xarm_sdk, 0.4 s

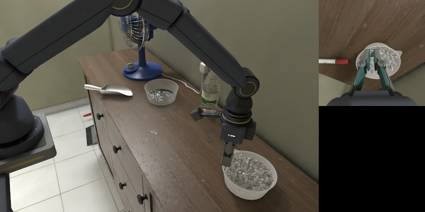R 568 -234 90, -1 0 -100, 78 62 -1, 7. Camera 200 -531 562, 40 72 -56, 87 -50 -1
arm.set_servo_cartesian([568.0, -234.3, 90.3, -179.5, -0.3, 128.6])
arm.set_gripper_position(66)

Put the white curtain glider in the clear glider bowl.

arm.set_servo_cartesian([620.6, -270.8, 72.1, -180.0, -0.1, 131.1])
arm.set_gripper_position(44)
